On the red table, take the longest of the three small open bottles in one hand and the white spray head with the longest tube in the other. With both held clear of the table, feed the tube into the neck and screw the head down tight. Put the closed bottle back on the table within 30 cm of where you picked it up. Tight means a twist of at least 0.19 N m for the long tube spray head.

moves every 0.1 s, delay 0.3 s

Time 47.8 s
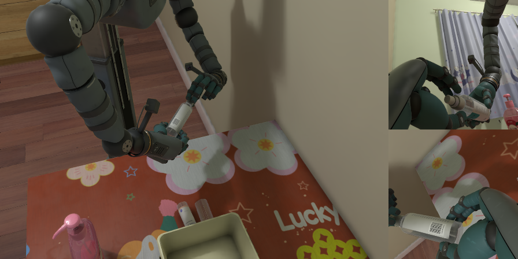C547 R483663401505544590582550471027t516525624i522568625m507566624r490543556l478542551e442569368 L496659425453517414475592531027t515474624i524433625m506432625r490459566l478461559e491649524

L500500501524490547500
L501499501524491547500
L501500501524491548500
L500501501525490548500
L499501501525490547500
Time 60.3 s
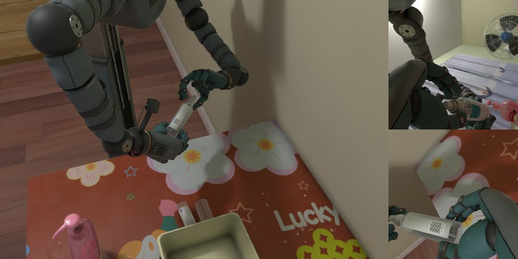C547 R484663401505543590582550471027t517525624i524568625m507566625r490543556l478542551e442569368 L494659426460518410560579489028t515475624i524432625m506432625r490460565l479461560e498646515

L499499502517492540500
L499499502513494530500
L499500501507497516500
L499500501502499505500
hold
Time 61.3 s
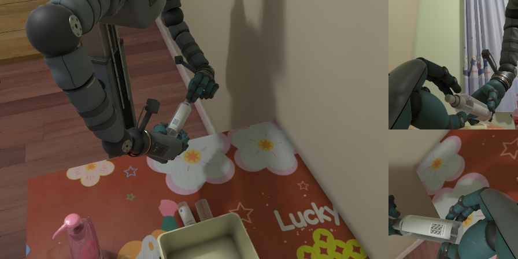C547 R484663401505543590582550471027t513525624i524568625m507567625r490543556l478542551e442570368 L494659426460517410463587533028t515475624i524432625m506432625r490460566l479461560e478651529

Lt500497500i500504500m500504500r500499500l500500499
L499499501t500497500i500504500
L499499501500500499500t499504501i500503501m500503501r500500501
Li500504500m500504500
Li500505500m500499500
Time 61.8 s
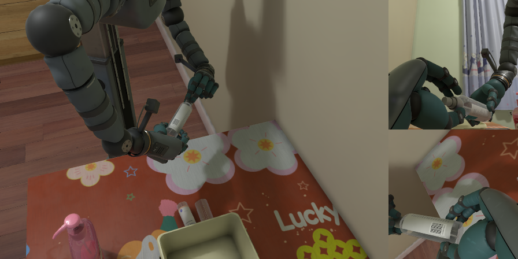C547 R484663401505543590582550471027t514525624i524568625m505567625r490543556l478542551e442569368 L494658425460519410464587535017t516469623i524436625m506435624r490459565l479461559e478651530

Li500506500
Li500505500
Li500506500
Lt500494499i500503499m500502499
Lt501484496i498507497m500507498r500500498l500499498
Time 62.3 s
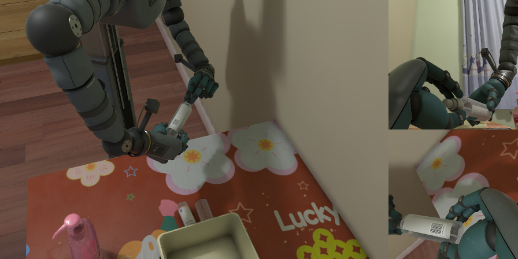C547 R484663401505543590582550471027t514525624i524568625m505567625r490543556l478542551e442569368 L494658426460520410464587535017t515472624i524443626m506437625r490459566l479461559e478651530

Lt502482495m500508497r500500497l501500497
L500500501499500499500t501487496i498507497m500506498l501499497
L500500502496502490500t501486495i498508496m500507497r500500497l501499498
L500500502492504480500t502483495i498510496m499508497r500500497l501499498
L500500501490505477500i498509496l500500498
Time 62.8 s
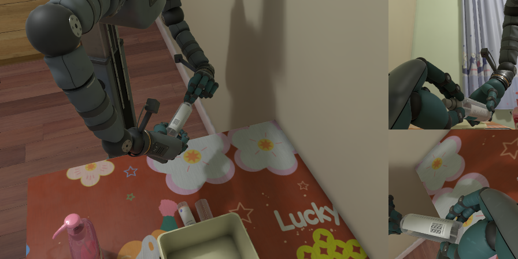C547 R484663401505543590582550471027t515525624i524568625m505566625r490543556l478542551e442569368 L494658425460520410465587535010t515468624i523447625m506438625r490459564l479461558e478651530

L500500501490505477500t500483494r500500497l500500498
L499500501490505478500t498483494i498509496m500508496l500500498
L499500501491505479500t497482494i498510496m500510496r500499497l500499498
L499500501491505480500t496482493i498511496m500511495l500499498
L499500502491505481500t495479492i497511495m500512495r500499498
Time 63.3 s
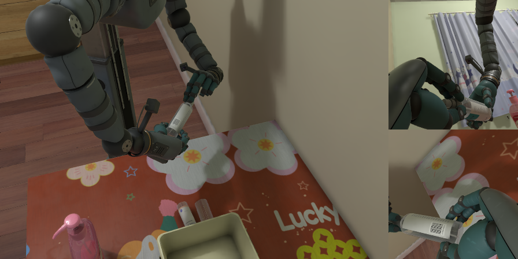C547 R484663401506543590582550471027t515525624i524568625m505566625r490543556l478542551e442570368 L494658425461520410497597523008t518466624i523448625m505439624r490460560l479460554e485650525

R499499501500499500500 L500500501492504482500t494478491i497512495m501512495l500499499
L500500501493504482500t493478491i497511495r499499499
L500500501493504483500t492479491
L500500501493503485500t497478490m500511495r499499499
L500499501496502490500
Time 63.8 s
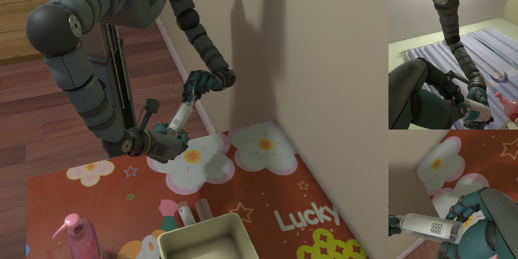C547 R484663401506544590582550471027t514525624i524568625m505567625r490543556l478542551e442570368 L494659425460519410534594505003t521464623i523450624m505441624r490458557l478459551e493648519

L499499502
hold
hold
L500500501495502490500
L500500501491504479500
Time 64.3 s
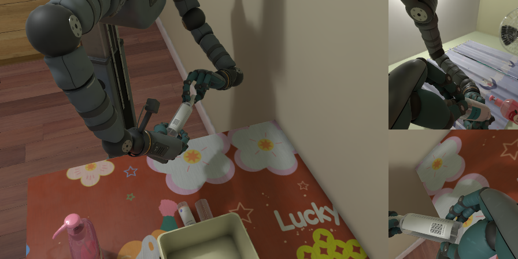C547 R484663401505544590582549471027t514525624i524568625m505567625r490543556l478542551e442570368 L494659425460520410553585495001t524462622i524450624m506441624r489458556l478458551e497646517

R499500501 L500500501489505476500t495478491i496512495m500511495
L500500501490505477500e510494493
L500500501491505478500i497512495m499509496
L500499501491505479500i497514494
L500499502491505479500t495483492m500509496
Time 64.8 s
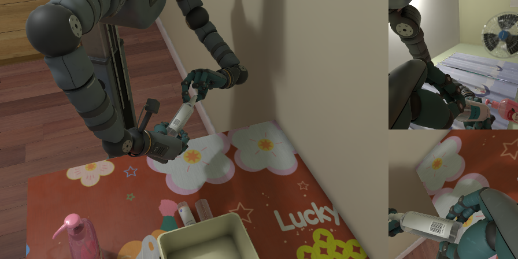C547 R484663401505544590582550471027t516525624i524568625m505566625r490543556l478542551e442570368 L494659425461519410571569484000t523457621i523450624m506444623r489458556l478458551e501644515

L500500501492504480500t496483492i496516493
L500500501492504482500i498518493m500505498
L500499501492504484500
L499500501496502490500
Lt498482492m500504499
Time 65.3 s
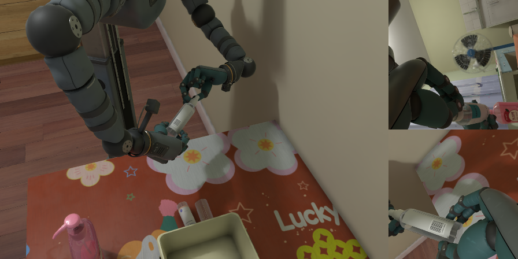C547 R484663401505543590582550471027t518525624i523569625m505565625r490543556l478542551e442570368 L494659425461520410589532468000t521454620i519447626m506451621r489458556l478458551e506642514

Rt501541481i497476491m501483492 L499499501500500500500
L500499501m500505498
L500499502
L502499506t502485493
L504498511
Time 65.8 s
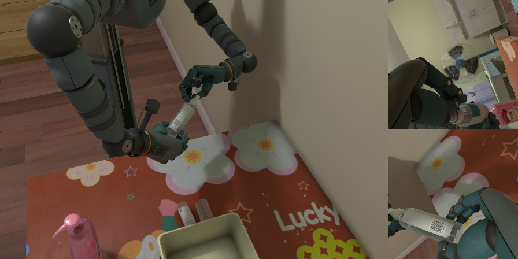C547 R484663401505543590582550471027t518525624i523569625m505566625r490543556l478542551e442570368 L494659425461520410592516463000t517451620i527452625m506452621r489458556l478458551e507641515

L505497515
L506498517t501487494i493512495m499505498
L505498515t501490495i494507496m499503499r500499499
R499499501 L504498512t500494497i494509496m500501500
L501499507t500501500i497503499m501495502r500500502l501501501
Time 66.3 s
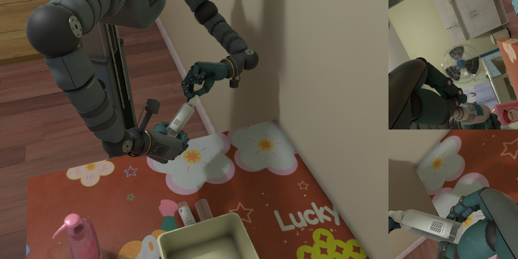C547 R484663401505543590582550471027t517525624i522568625m507566625r490543556l478542551e442570368 L496658429461520410592516463000t517450620i527452625m506452621r489458556l478458551e508641518

Lt500515503i500491501m501485503r500501503l501503503
Lt499524504i499484500m501479504r500502508l501502507
Lt499525504i500483500m501481503r500501505l500501505
Li500485499m500489501l500500503
Lt500506500i499492499m500496500r500500502l500500502
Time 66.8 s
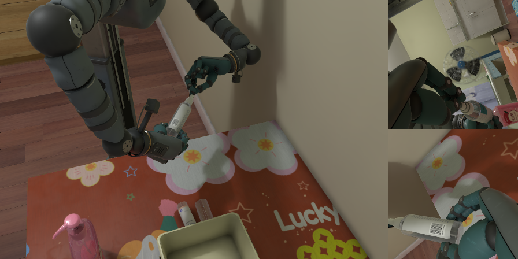C547 R483663401505543590582550471027t514525624i523568625m507567625r490543556l478542551e442570368 L498658434461520410592516463000t516452621i525448626m506450622r490458558l479459552e508641522

Li499497499
Lr500500502
Ll501500501
Lr500501501
hold
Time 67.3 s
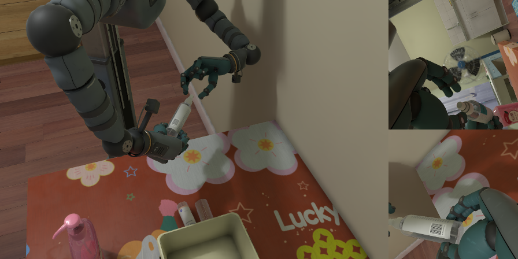C547 R483663401505543590582550471027t514525624i523568625m507567625r490543556l478542551e442570368 L498658434460520410592516463031t515476624i524430625m506430625r490459564l478461559e508641522

Lr500501501
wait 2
L498499497499500500500
L496499493t500499500i500501500m500501500
L495500490499501500500t500496500i500502500m500502500
L495501489t500498500
Rt506540482i498477492m498481491 L494502489t500496499i500502499m500502499
L495502491t501490498i499505499m500505499r500500497l500500498
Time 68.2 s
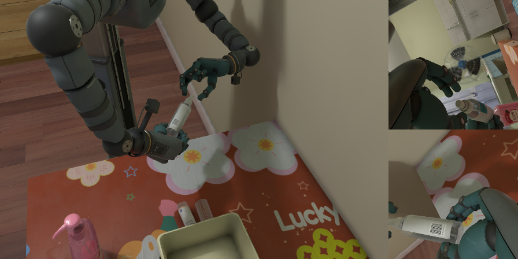C547 R483663401505543590582550471027t514525624i523568625m507567625r490543556l478542551e442570368 L497658432460519410592516463031t515476624i524430625m506430625r490460566l479461559e508641521

L496501493t500499500i500501500m500501500r501500500l500501500
L496501494t500494499i500503500m500503499r500500499l500500499
Lt499505502i501498501m500498501r500500502l500500501
Lt499505502
Lt499505501i500501500m500501501
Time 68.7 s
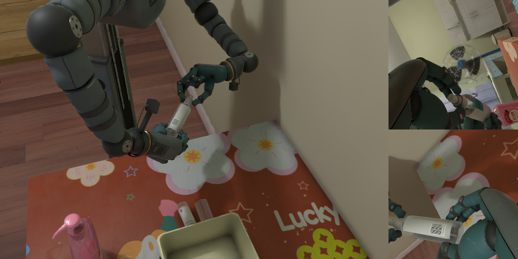C547 R483663401505543590582550472027t514525624i523568625m505567625r490543556l478542551e442570368 L495659426460518410591516462020t516470623i523434625m506434625r490460565l479461559e508640515

Lt500494499m500502500
Lt502482495i499508498m500508497r500500498l500500498
Lt500497499i499500500m500501499r500499500l501500500
Rt507540481m500481491 Lt501491498i499504499m500504499r500500499l500500499
Lt502482494i499510497m499507498r500500497l500499498
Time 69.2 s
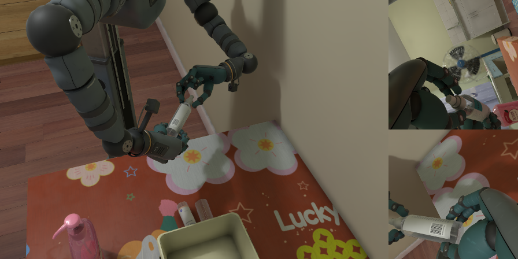C547 R484663401505543590582550471027t514525624i523568625m505567625r490543556l478542551e442570368 L494659425460519410591515462020t515471624i524435625m506435625r490460566l479461559e508640514

Lt503475490i499513496m499511496l501500497
Lr500500497l501499497
Lt503480492i498513496m500508497r500500497l501499498
Lt503486495i498511497m500506498l500500498
Lr500500497l500500498
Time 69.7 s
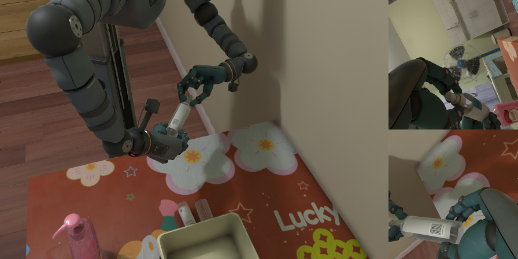C547 R483663401505543590582550472027t514525624i523568625m506567625r490543556l478542551e442570368 L494659425460519410591515462011t514465623i524436625m506440624r490460563l479461556e508640514

Ll500500498
Lt503484495m500505498r500499497l500499498
R499499501500501500500 L499499501
hold
Lr499499499l500499499
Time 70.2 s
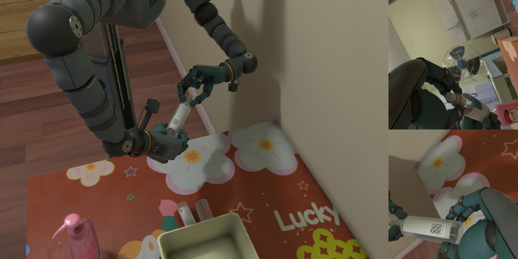C547 R483663401505543590582550472027t514525624i523568625m506567625r490543556l478542551e442570368 L494659425460519410591515462012t515466623i524437625m506441624r490460559l479460553e508640514

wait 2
Rt508540481 L499499502496502491500t503482494m500506498r500498499
L499499502492503483500t503481493i498512496m500507497
L499499501490504480500
L499499501491504480500
L499499501492504480500e503498502
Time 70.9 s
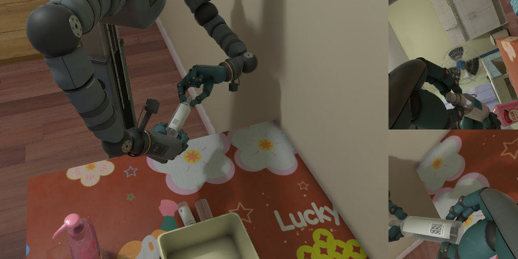C547 R483663401505543590582550471027t514525624i523568625m506567625r490543556l478542551e442570368 L494659425460519410592510461012t515466624i524437625m506441624r490458556l478458551e508640515

L499500501492504481500t498477491i498515495
L499500501492504483500t497474489i498517494m500506497
L499499501492503484500t496472487i498519493
L499499501492503484500t495472488
L499499501493503485500t494473488
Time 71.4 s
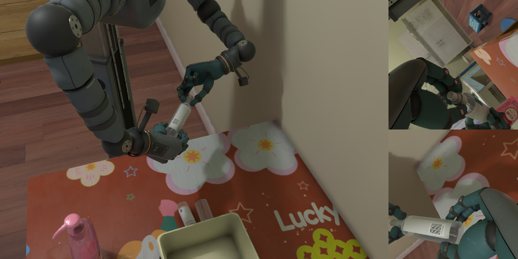C547 R483663401505543590582550471027t515525624i523568625m506566624r490543556l478542551e442570368 L494659425460519410585470456010t520466624i523436625m506444623r490457556l478458551e510639517

L499499501496502491500t493473488m499504498
hold
Lt492474488
hold
Lt496481492i497515495m500503499
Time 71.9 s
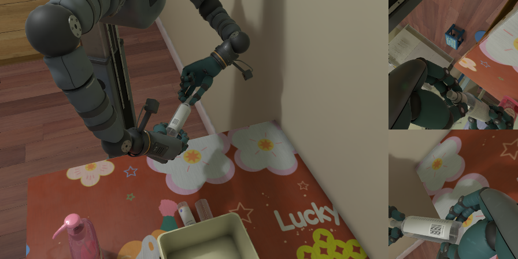C547 R484663401506544590582549471027t514525624i524568625m506566624r490543556l478542551e442570368 L494658425460518410571445457009t522464624i524435625m506446622r490457556l478458551e512638520

Lt497493498i499505499m500501500
Lt500501500i501500500m500499500
Lt499501500i501499500m500498500
Lt499502500i500499500m500497500
Lt498502500i500498500m500497500
Lt497507500i500495499m500492501r500501501l500501501
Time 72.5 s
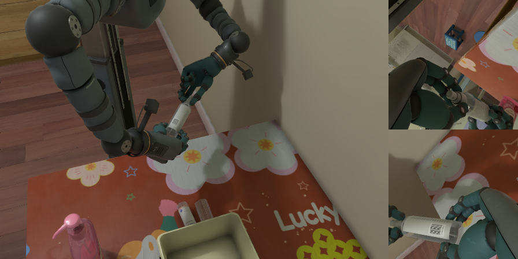C547 R483663401506543590582550471027t515525624i523568625m506566624r490543556l478542551e442570368 L494658425460518410571445457010t523465624i524434626m505445623r490457556l478458551e512638520

Lt494508500i499495499m501490502r500500503l500500503
Lt494507500i499498499r500501504l500501504
Lt495503501i499502501m501495502r500503505l501503504
Li500503500r500502506l501502505
Li500503500
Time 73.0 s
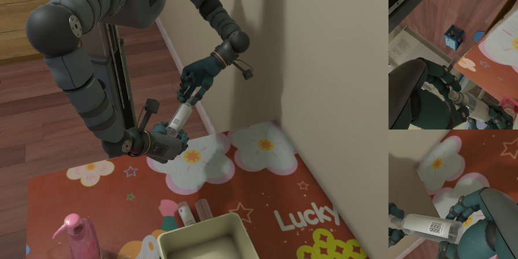C547 R483663401505543590582550471027t517525624i523568625m506566624r490543556l478542551e442570368 L494658425460518410571444457023t520472624i524429625m505437623r490458557l478459552e512638520

Lm500499500r500499503
Lr500500502l500500502
hold
Rt504541482i497476491m499483493 L500500502
L502502502498501503500
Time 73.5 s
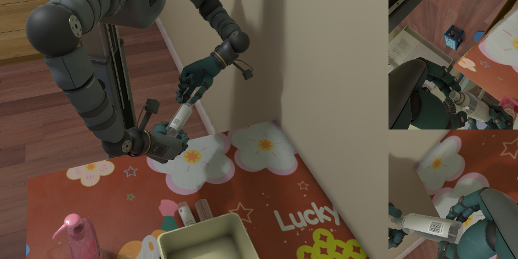C547 R483663401505543590582550471027t517525624i523568625m506566624r490543556l478542551e442570368 L494658425460518410571444457028t515475625i524432625m506432625r490459565l479461559e512638520

L503503502497502507500
L503504501501501513500
Rt503540482i499476491 L502504500507499519500
L501502500512496527500
L500501501516495532500
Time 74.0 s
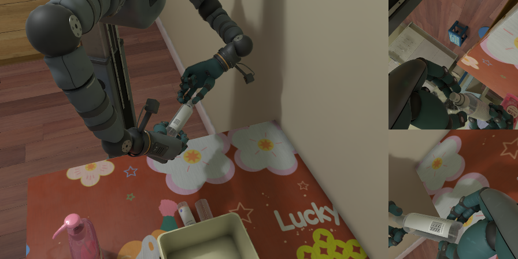C547 R483663401505543590582550471027t518525624i521568625m505565624r490543556l478542551e442570368 L495659426457513411574449457028t515475625i524432625m506432625r490460566l478461560e511639519

Rt502541482 L499500501515496531500
L499499501512497525500
L499500501507498514500
hold
hold
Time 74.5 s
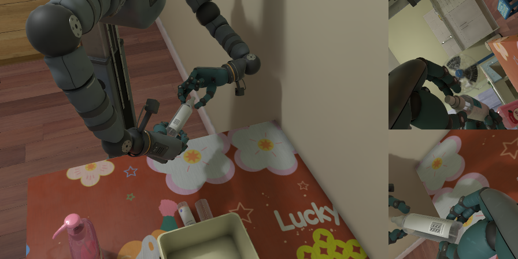C547 R483663401505543590582550471027t516525624i522568625m505566624r490543556l478542551e442569368 L496660425456512411590504457028t515475625i524432625m506432625r490460566l478461560e509639512

hold
L499499501t500495499i500504500m500504500
L498499501t500494499m500505500
Lt500494500i500504500
Li500504500m500505500
Lt500497500i500504500m500505500
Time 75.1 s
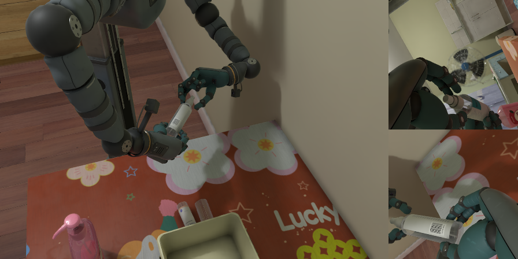C547 R483663401505543590582550471027t515525624i523568625m505566625r490543556l478542551e442569368 L495660425456512411590513458026t515474625i524433625m506433625r490460566l478461560e508639511

Lt500501500i500504500m500499500
Rt503540482m501482492 Li500504500m500499499
Lt500499499i500501500m500501499
Lt501488497i499504499m500507498r500500499l501500499
Lt501480494i498507497m500510497r500500497l501500497
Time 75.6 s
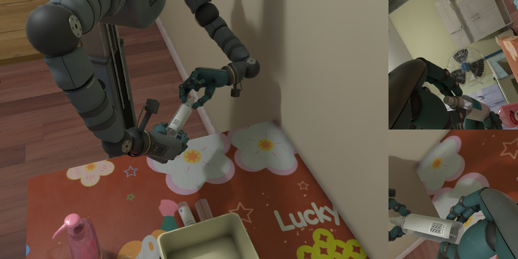C547 R483663401505543590582550471027t515525624i523568625m505566625r490543556l478542551e442569368 L495660425456512411590513458016t515470625i524439625m506438626r490460566l478461560e508639511

Lt501484495
Lt501483494i499508497m499511496r500500497l501500497
Lt502480493i499509497m499512495r500500497l501500497
Lm499513495
Lt502479492i498509496m499513494r500500497l500500498
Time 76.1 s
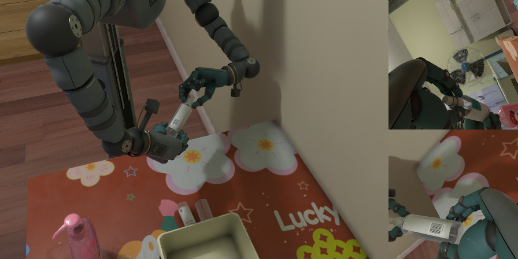C547 R483663401506543590582550471027t515525624i523568625m507566625r490543556l478542551e442569368 L495660425456512411590513458013t515467624i523440625m507438625r490460563l479461558e508639511

Lm499514494l500500498
Lt501483495i498507498m500510496
Lt500494499i500502500m501504499r500500501l501500500
Lt500501500i501499500m501500500l500500501
Lt500501500i500499500m500499500
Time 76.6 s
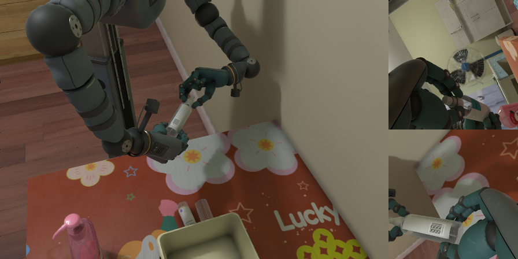C547 R483663401506543590582550471027t515525624i523568625m507566625r490543556l478542551e442569368 L495660425456512411590513458011t515467624i524442624m505438625r490460559l479461554e508639511

Lt500502500i500498500m500498500l500500501
Lt500502500i500498500m500498500
Lt500503500i500497500m500497500
hold
Lm499498499
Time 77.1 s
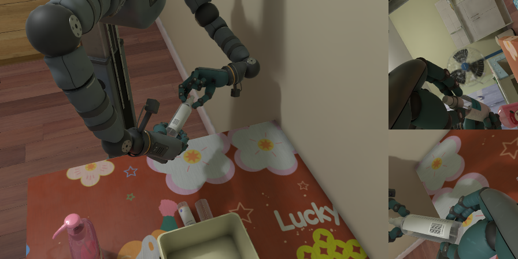C547 R483663401506543590582550471027t515525624i523568625m507566625r490543556l478542551e442569368 L495660425456512411590513458017t515469624i524438625m506435626r491460560l479461555e508639511

hold
L499499501
L499497501m500501500
L499496500
hold
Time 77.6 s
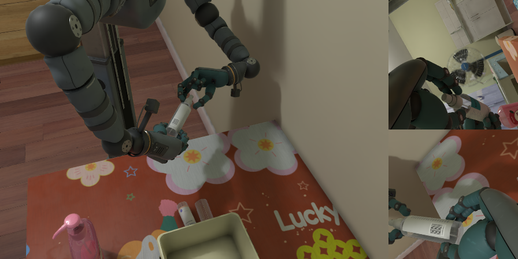C547 R483663401505543590582550471027t514525624i523568625m507566625r490543556l478542551e442569368 L495660425456512411590513458023t515472624i524436625m506432625r491460560l479461555e508639511

Rt506540482m498481491
Lt500498500i500501500m501503500r500500506l500500505
Lt500497500m501501500
Lt501489497i499505499m500505498r499499502l500500502
Lt502482494i498508497m499508496r500500497l501499498
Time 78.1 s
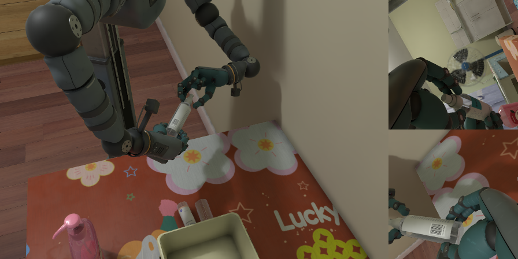C547 R483663401505543590582550471027t513525623i523568625m506566625r490543556l478542551e442569368 L495659425456513411590513458022t515472624i524436625m506433625r491460561l479461555e508639511

Lt502482493i498509497m499508496r500500497
Lt503474489i498514495m500513495r500500497l501500497
Lt503471487i498515495m500515494r500500497l500500498
L500499502l500500498
Lt503470486i497515494m499517493r500500497l500500498
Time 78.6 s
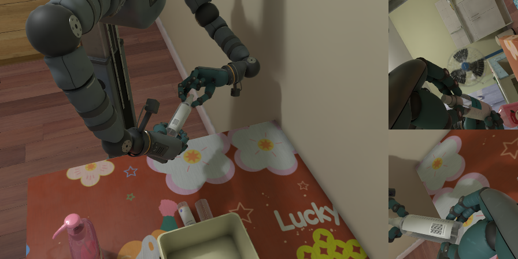C547 R483663401505543590582550471027t514525623i523568625m505566625r490543556l478542551e442570368 L495659425456513411590513458012t515465623i523439624m506436624r490460563l479460557e508639511

Ll500499498
Lr500499497l500499498
Lt503477490i499511496m500513495r500499499l500500499
Lt501492498i500504499m500504499r500500501l500501500
Lt500501500i500499500m500499500l500501501
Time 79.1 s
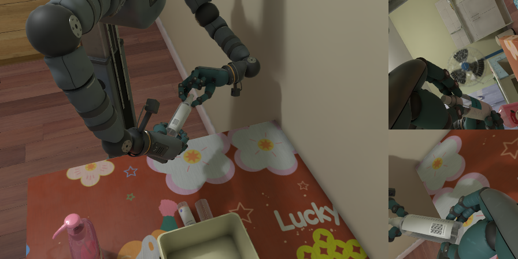C547 R483663401505543590582550471027t514525623i523568625m505566625r490543556l478542551e442570368 L495659425456512411590513458011t515464623i523440624m506436625r490460558l479460553e508639511

Lt500501500i499499500m500499500
Lt500501500i499498500m500498500
Rt507540482 Lt500501500i500498500m500498500
Lt500503499i500497499m500496499
Li500497499m500497499
Li500498500m500500499
